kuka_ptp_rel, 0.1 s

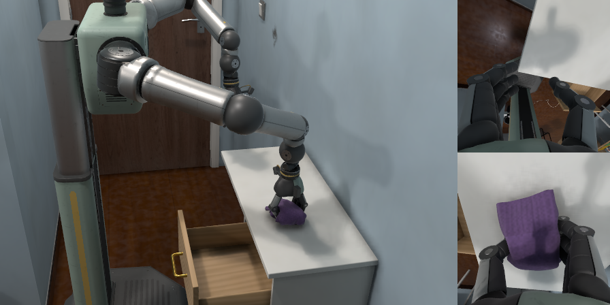R joints 83 34 -112 82 -63 -3 120, 554 -228 838, 0 0 -100, 94 33 0, 34, tips 0 -25 145, 23 27 147, 0 27 147, -23 27 147. L joints 100 55 -120 122 -56 -5 -97, 442 216 940, 7 -20 -98, 33 -92 21, 52, tips 0 36 145, 23 -34 146, 0 -34 147, -23 -34 147. Torso joints 814. Base. Camera 193 -1502 1805, 12 86 -50, 99 -12 3

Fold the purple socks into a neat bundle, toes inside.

R: PTP_REL {A1 0.06, A2 0.02, A3 0.06, A4 0.20, A5 -0.09, A6 -0.06, A7 0.15}
R: GRIP(38.1)
R: SET_thumb({thumb_x 0.0, thumb_y -1.0, thumb_z -0.5})
R: SET_index({index_x 0.0, index_y -1.3, index_z 0.2})
R: SET_middle({middle_x 0.0, middle_y -1.1, middle_z 0.1})
R: SET_ring({ring_x 0.0, ring_y -2.3, ring_z -0.5})
L: PTP_REL {A1 0.01, A2 0.03, A3 0.00, A4 0.05, A5 0.00, A6 -0.03, A7 0.02}
L: GRIP(52.9)
